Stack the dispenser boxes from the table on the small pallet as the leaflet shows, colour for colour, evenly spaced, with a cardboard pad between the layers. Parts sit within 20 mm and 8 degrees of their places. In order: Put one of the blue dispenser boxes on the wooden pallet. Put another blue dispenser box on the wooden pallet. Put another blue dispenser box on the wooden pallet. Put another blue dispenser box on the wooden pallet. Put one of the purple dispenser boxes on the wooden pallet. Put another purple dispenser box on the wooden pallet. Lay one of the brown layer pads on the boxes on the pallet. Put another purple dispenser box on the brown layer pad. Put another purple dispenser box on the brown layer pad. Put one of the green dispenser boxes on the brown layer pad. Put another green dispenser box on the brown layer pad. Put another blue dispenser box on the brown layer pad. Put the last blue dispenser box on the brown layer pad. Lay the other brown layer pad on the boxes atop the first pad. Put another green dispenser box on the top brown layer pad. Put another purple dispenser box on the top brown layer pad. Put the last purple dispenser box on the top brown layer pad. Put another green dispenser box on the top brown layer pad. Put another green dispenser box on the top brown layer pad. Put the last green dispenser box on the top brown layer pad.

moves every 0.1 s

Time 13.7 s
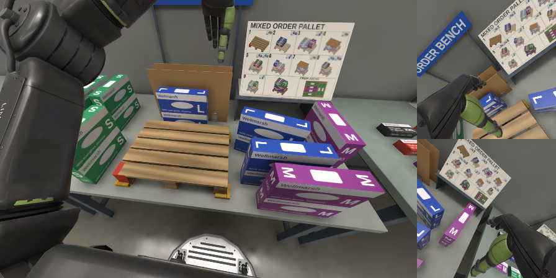C547 R624533308500600500514500599096t515488623i521606624m504606625r487607622l472604602e632548247 L512529361500600500486500401096t515512623i521394624m504394625r487393622l472396602e443516312

R499499499 L499499499
R499497499 L499497499
R499492499e500493500 L499492499e501493500
R498485499e500486499 L498485499e500486500
R498478499e500480499 L498479499e500481500
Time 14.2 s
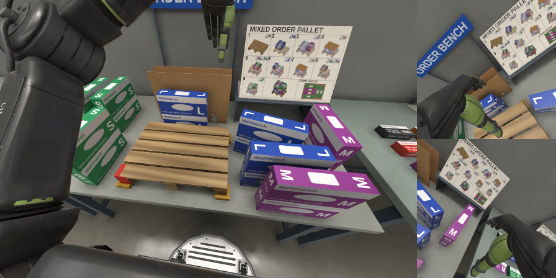C547 R624532308500600500514500599096t515488623i521606624m504606625r487607622l472604602e632548247 L512529361500600500486500401096t515512623i521394624m504394625r487393622l472396602e443517312

R499474499e499478502 L498475499e502478499
R499473499e499477503 L499473499e503476499
R499474499e499477502 L499475499e502477499
R499478499e500480500 L499479499e501479500
R498479499e500481500 L499480499e501480500
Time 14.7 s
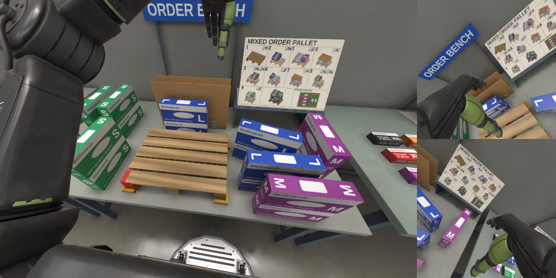C547 R624531308500600500514500599096t515488623i521606624m504606625r487607622l472604602e632548248 L512528361500600500486500401096t515512623i521394624m504394625r487393622l472396602e444516312

R498479499e500480500 L499479499e501480500
R498478499e500480500 L499478499e501480500
R499478499e500480500 L499478499e501480500
R499479499e500481499 L498479499e500480501
R499478499e500480499 L498478498e500479500
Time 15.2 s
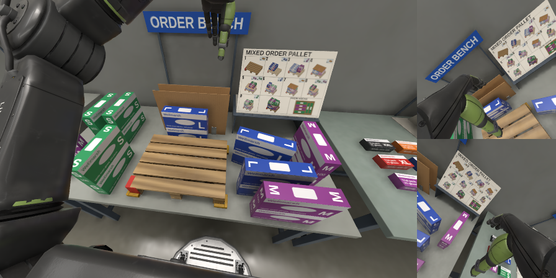C547 R624531308500600500514500599096t515488623i521606624m504606625r487607622l472604602e632548248 L512528361500600500486500401096t515512623i521394624m504394625r487393622l472396602e444517312

R498477499e500479499 L498478499e501479500
R498478499e500480500 L499479499e501480500
R499481499e501482498 L499481499e500481501
R499486499e502485495 L499486498e499484502
Re501492497 L498493499
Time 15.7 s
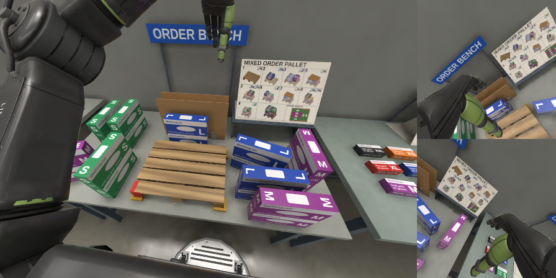C547 R624533308500600500513500599096t515488623i521606624m504606625r487607622l472604602e632548247 L512529361500600500486500401096t515512623i521394624m504394625r487393622l472396602e443517312

L498498499
R499498498
hold
hold
hold
L499499499500500499500
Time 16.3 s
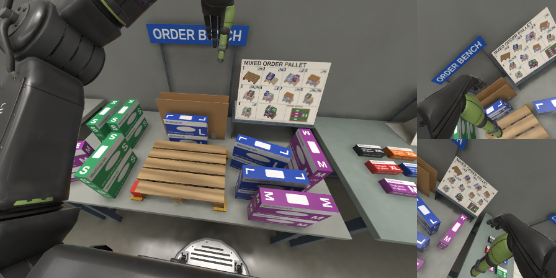C547 R624532308500600500514500599096t515488623i521606624m504606625r487607622l472604602e632547247 L512529361500600500486500401096t515512623i521394624m504394625r487393622l472396602e443516312

L501500498499500498500
L504501497498500495500e500500501
L508502496496499492500e499499500
L511503495494499489500e499501501
R498499499 L514503493492498487500e499503501
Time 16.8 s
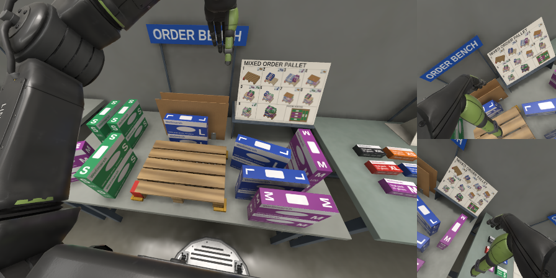C547 R624533308500600500514500599096t515488623i521606624m504606625r487607622l472604602e632548246 L517531359514599493487495401096t515512623i521394624m504394625r487393622l472396602e442517312

L516503492490497484500e497502501
L519502490488496481500e496501500
L521500488486496479500e495502501
L523496487483494476500e495503501
L524492487479492474500e495504501
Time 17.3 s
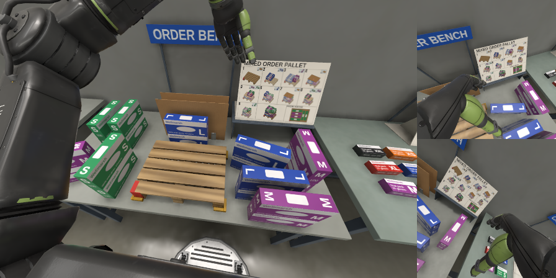C547 R624533308500600500514500599096t515488623i521606624m504606625r487607622l472604602e632548246 L529531353546585474489476403096t515512623i521394624m504394625r487393622l472396602e439518312

L524488487476490473500e494504501
L522483488473489472500e493504501
L520478491469487470500e492505501
L516473496465485470500e493506502
L512468501461484469500e492506502
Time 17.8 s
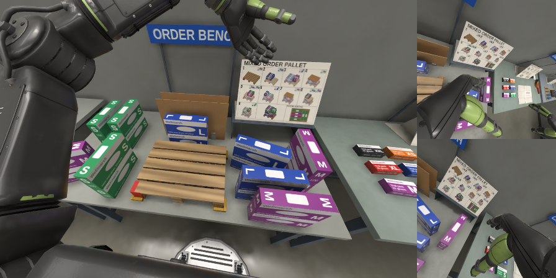C547 R624533308500600500514500599096t515488623i521606624m504606625r487607622l472604602e632548246 L543517348588521458483431430096t515512623i521394624m504394625r487393622l472396602e436520313

L507465509458484469500e491506501
L500464517454483469500e491506501
L493464525451482469500e491506501
L486467533449482469500e491507501
L479473541447483469500e491507501
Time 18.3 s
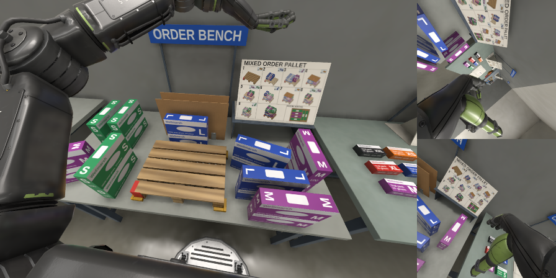C547 R624533308500600500514500599096t515488623i521606624m504606625r487607622l472604602e632548246 L541496363585448506448415495096t515512623i521394624m504394625r487393622l472396602e430523313

L472481547446484469500e491506501
L467491551445484469500e491506500
L462501553445484468500e491507500
L458511553445485468500e491507500
L454521552447485468500e491507500
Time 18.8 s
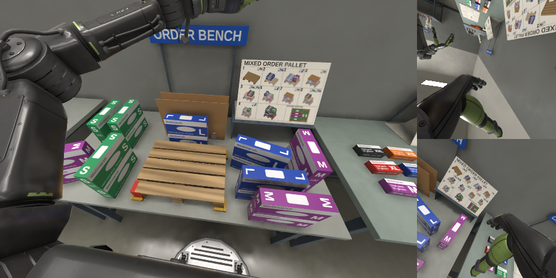C547 R624533308500600500514500599096t515488623i521606624m504606625r487607622l472604602e632548246 L523495392544453576411470534096t515512623i521394624m504394625r487393622l472396602e425526313

L448529550449483467500
L442537547452481468500
L436542543455479469500
L432547538458478470500
L431550531462478471500e487511498
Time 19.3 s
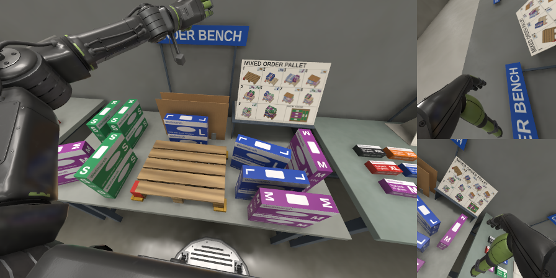C547 R624533308500600500514500599096t515488623i521606624m504606625r487607622l472604602e632548246 L490519418502522598410543492096t515512623i521394624m504394625r487393622l472396602e418529312

L432551522465477473500e487513498
L437551513467478475500e488510497
L443548506470479476500e490507498
L451543500474481479500e490507497
L458539495476483481500e491506496
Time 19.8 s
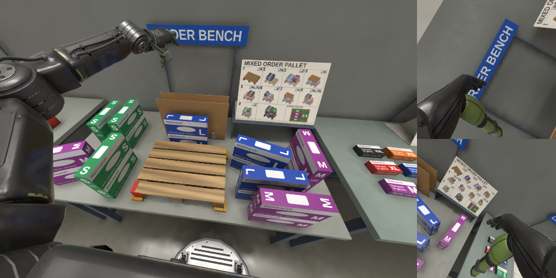C547 R624533308500600500514500599096t515488623i521606624m504606625r487607622l472604602e633548246 L456550423493578562454553429096t515512623i521394624m504394625r487393622l472396602e412535310

L465534492479485483500e493505497
L471529491482487485500e494505498
L477524491485489488500e496503499
L483518492489492491500
L487513493492494493500
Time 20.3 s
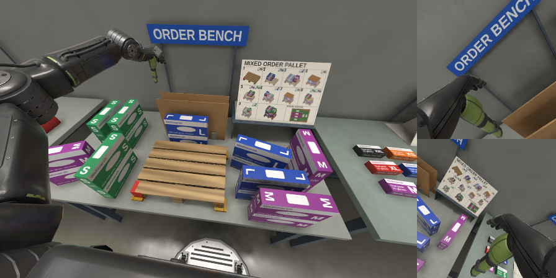C547 R624533308500600500514500599096t515488623i521606624m504606625r487607622l472604602e633548246 L444565419503593537482537409096t515512623i521394624m504394625r487393622l472396602e408537308

L491508495494496495500
L496503497497498498500
hold
hold
hold
hold
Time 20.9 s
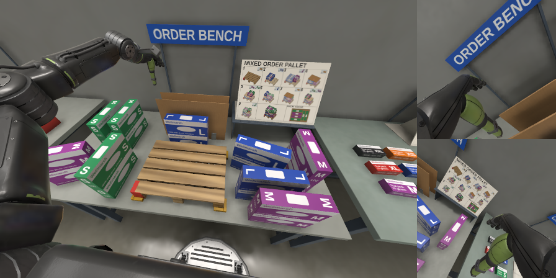C547 R624533308500600500514500599096t515488623i521606624m504606625r487607622l472604602e633548246 L443567418505594534486534407096t515512623i521394624m504394625r487393622l472396602e407537308

hold
hold
L499498498
L499497497
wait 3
R498499500
R493502506499501500500
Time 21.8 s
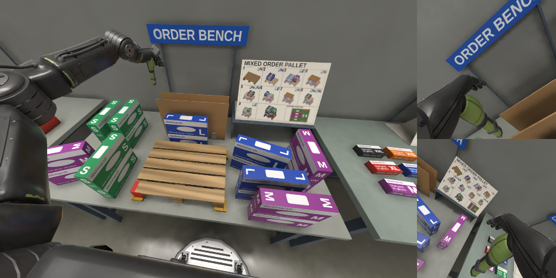C547 R624533308500600500514500599096t515488623i521606624m504606625r487607622l472604602e633548246 L442566417505594534486534407096t515512623i521394624m504394625r487393622l472396602e407537308

R482508518498502500500
R467516531497503499500e493502523
R451523541497503499500e489501531 L499500500
R437530546497503498500e484503539
R424537546498503498500e478503545
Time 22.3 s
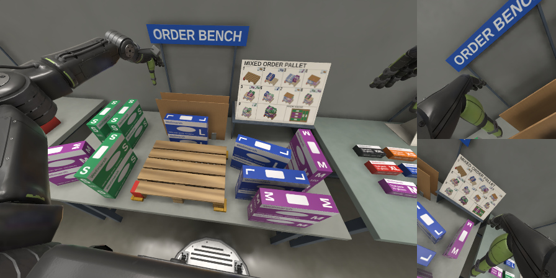C547 R604543325501600495518505598096t515488623i521606624m504606625r487607622l472604602e628548260 L442567418505594534486534407096t515512623i521394624m504394625r487393622l472396602e407537308

R413543541500502498500e473505547
R407546531e469506546
R405548520502499499500e467507543
R408548509503498500500e463506540
R416544499504497502500e467506532
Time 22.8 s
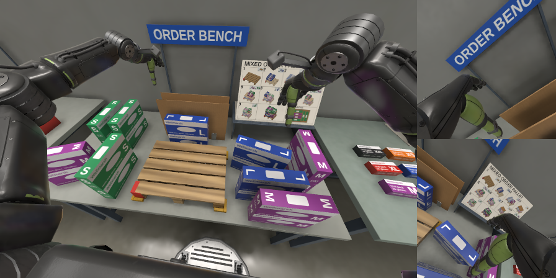C547 R556569340504600496519503598096t515488623i521606624m504606625r487607622l472604602e611551284 L443567417505594534486534407096t515512623i521394624m504394625r487393622l472396602e407537308

R429538491504496503500e469507526
R446529488503496503500e475505519
R463521488e481505514 L501498498
R480511492501499502500e490503507
hold
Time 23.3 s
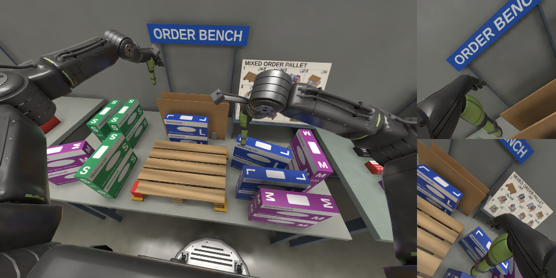C547 R531583336501600500514500599096t515488623i521606624m504606625r487607622l472604602e599553293 L442566417505594534486534407096t515512623i521394624m504394625r487393622l472396602e407537308

hold
R502499499
hold
hold
hold
R501498498
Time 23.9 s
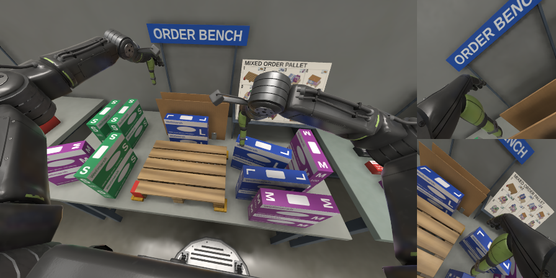C547 R530583336500600500514500599096t515488623i521606624m504606625r487607622l472604602e599553293 L442566417505594534486534407096t515512623i521394624m504394625r487393622l472396602e407537308

hold
hold
R501500498 L501500498
R501507498 L501506498
R501516499t500505501i500495501m500494500r500494500l500496502 L501514499t500495501i500505501m500506500r500506500l500504502
R500528499500499500500t500512501i500488501m500488500r500488500l500491505 L500524499t500489501i500512501m500512500r500512500l500509505
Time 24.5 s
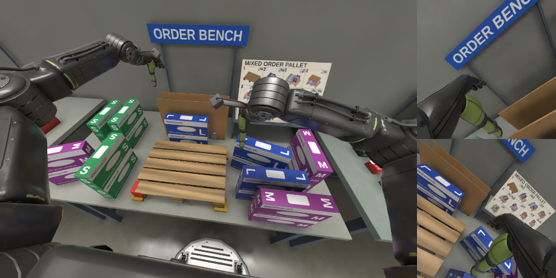C547 R530585336500600500514500599096t515488623i521606624m504606625r487607622l472604602e599555293 L443568417505594534486534407096t515512623i521394624m504394625r487393622l472396602e407538308

R499535499i500486501m500488500r500488500l500492504 L500530499t500488501i500514501m500512500r500512500
R499532499t500512500i500489500m500488500r500488500l500494503 L500527498t500488500i500511500m500512500r500512500l501506503e499509501
R500522499500500500500t500507501i500498500m500498500r500494500l501495502 L501519498t500493501i500502500m500502500r500506500l501505502
R501511498t501523500i500490501m500494500r500496500l501495502 L501508498t501478500i500510501m500506500r500505500l501505502
Rt500508500i500497500m500498500 Lt500493500i500503500m500502500r500502500
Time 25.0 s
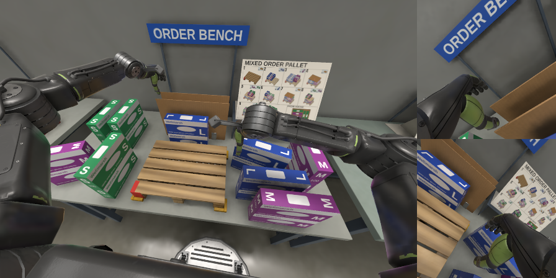C547 R529600336500600500513500599068t515507625i521589626m504592625r488590622l472593608e600563292 L442582417505594534486534407068t515493625i521411626m504408625r488410622l473407608e406543308

Rt501520498i500489500m500493500r500499500 Lt501479498i500511500m500507500l500502501
Rt499490499i500503499m500499500 Lt499510499i500497499m500501500
hold
hold
Rt500494500 L502499499t500506500
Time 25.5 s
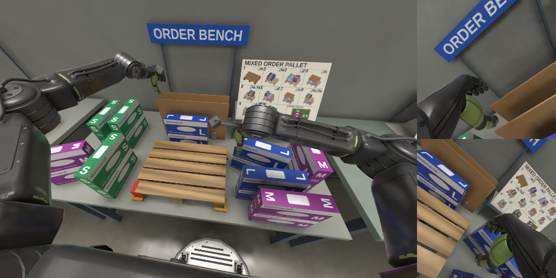C547 R529600336500600500513500599065t515507624i521587625m504588625r488589622l473591609e600563292 L442582417505594534486534407066t515493624i521413625m504412625r488411622l473409609e406543308

L503499498
hold
L501498498
hold
hold
B498497500
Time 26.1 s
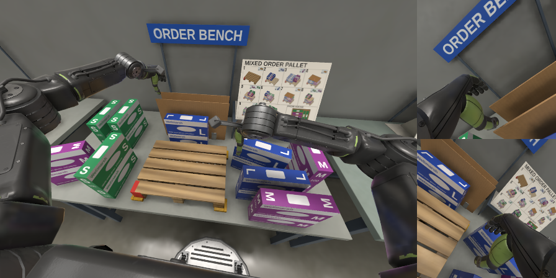C547 R529600336500600500513500599068t515505624i521588625m504588625r488589622l473591609e600563292 L443582417505594534486534407068t515495624i521412625m504412625r488411622l473409609e406543308

B493488501
B485475501
B478463502
B474454502
B471450502
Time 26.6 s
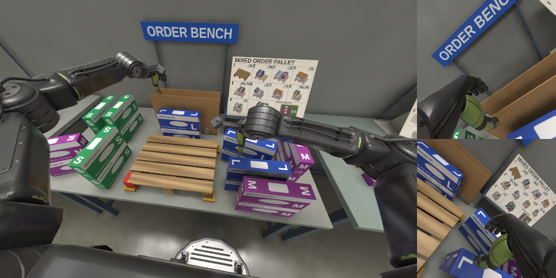C547 R530600335500600500513500599068t515505624i521588625m504588625r488589622l473591609e599563293 L444581417505594534485534407068t515495624i521412625m504412625r488411622l473409609e404542310

L500500499500499500500 B471450502
L497502501 B474455502
B479464502
B486475502
L497501501 B493488501
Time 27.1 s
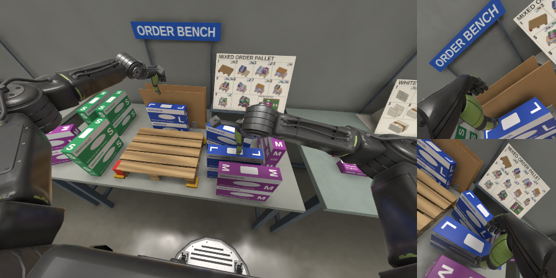C547 R529600337499600500513500599068t515505624i521588625m504588625r488589622l473591609e598563294 L442581418505594534486534407068t515495624i521412625m504412625r488411622l473409609e404543310

hold
hold
hold
hold
hold
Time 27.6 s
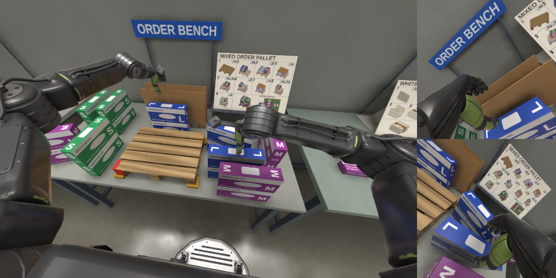C547 R529600336500600500513500599068t515505624i521588625m504588625r488589622l473591609e600563292 L443582417505594534487534407068t515495624i521412625m504412625r488411622l473409609e406543308

hold
hold
hold
hold
L500506499
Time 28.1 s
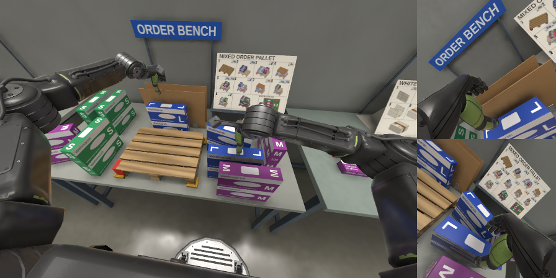C547 R529600336500600500513500599068t515505624i521588625m504588625r488589622l473591609e600563292 L443582417505594534486534407068t515495624i521412625m504412625r488411622l473409609e406543308

L500515498
L499527499
L499537500
L499544500
L500546499e506520505
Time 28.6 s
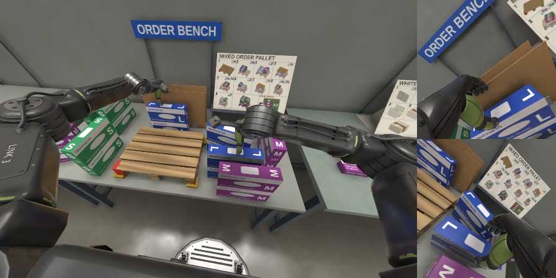C547 R529600336500600500513500599068t515505624i521588625m504588625r488589622l473591609e600563292 L442601418505594534486534407068t515495624i521412625m504412625r488411622l473409609e406550309

L500541499e507516503
L501533498t500495500i500506500m500505500r500505500l500505500
L501523498
L501514498t500495500m500505500r500505500l500505500
L501506498t500495500i500505500m500505500r500505500l500505500
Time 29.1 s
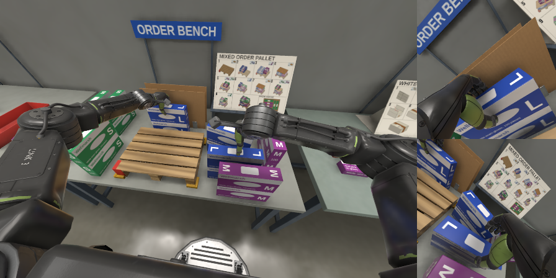C547 R529600336500600500513500599068t515505624i521588625m504588625r488589622l473591609e600563292 L442615418505594534486534407058t515490624i521417625m504417625r488416622l473415609e408558310

Lt500496500i500501500m500505500r500505500l500506500
Lt500496500i500499500m500505500r500505500l500505500
Lt500495500i500503500m500501500r500501500l500503500
Lt501481498i500510499m500504499r500502500
Lt502469494i500517498m500507498r500504499l500501500
Lt503466492i499518498m500510498r500505499
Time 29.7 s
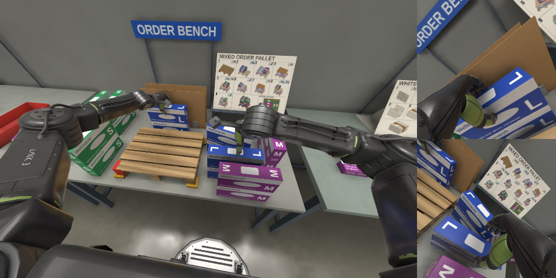C547 R529600336500600500513500599068t515505624i521588625m504588625r488589622l473591609e600563292 L442616418505594534486534407051t515486624i521420625m504419625r487418622l473422609e409558310

Lt503466491i499520497m500512498l500503500
Lt503466491r500506500
Ll500503500
L500493499i500520496
L500486499
L500477495
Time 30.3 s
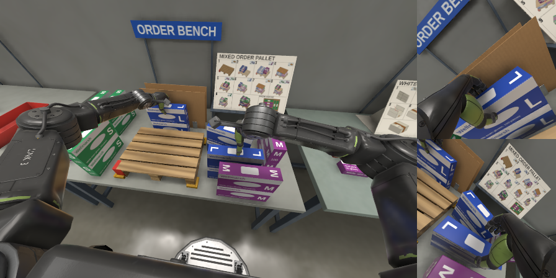C547 R529600336500600500513500599068t515505624i521588625m504588625r488589622l473591609e600563292 L441615418505594533486534407049t516485625i521421625m504421626r487420622l473425609e408557310

L499469489
L495471476t501465490i499519496r501505499
L491479463
L487490454
L486497450e465497466
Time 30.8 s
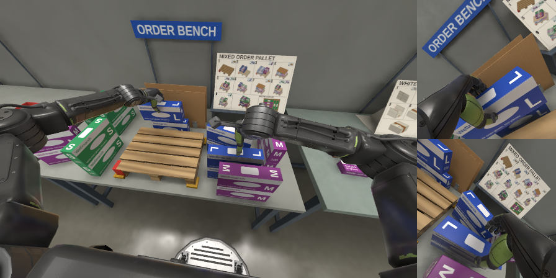C547 R529600336500600500513500599068t515505624i521588625m504588625r488589622l473591609e600563292 L437603404505594534487535407049t516486625i520422625m504422625r488421622l473425609e393552299

L487504449
L487507449
L487509450t500465490
L487511450
L487512450
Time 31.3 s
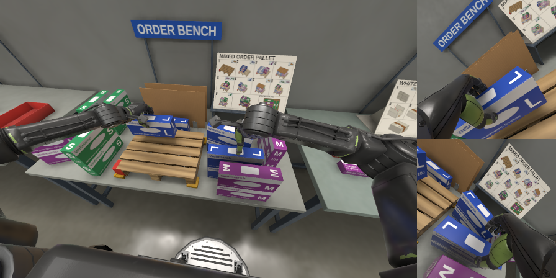C547 R529600336500600500513500599068t515505624i521588625m504588625r488589622l473591609e600563292 L430607381505594535487535407049t516486625i520422625m504422625r488421622l473425609e378554279

L486512450499500500500
L487512451
L487512450
L488511453t499465490
L489510458
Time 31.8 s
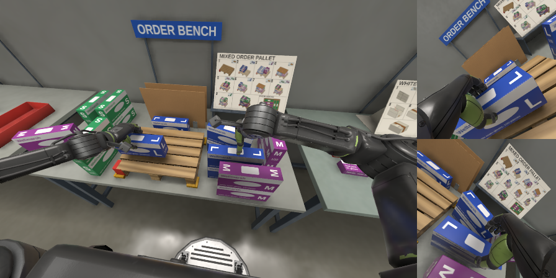C547 R529600336500600500513500599068t515505624i521588625m504588625r488589622l473591609e601563292 L422614355505594534487535407049t516486625i520422625m504422625r488421622l473425609e370555256

L491508468
L494505477
L498502487
Li500518497
hold
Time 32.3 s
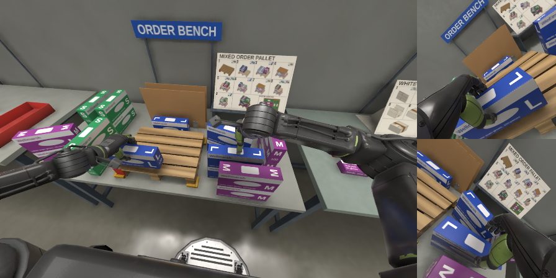C547 R530600336500600500513500599068t515505624i521588625m504588625r488589622l473591609e601563292 L419618343505594534487534407049t515486624i520422625m504422625r488420622l473425609e369553247

L500498499
L500498498500499500500
L501502498
L501508499
L501512500
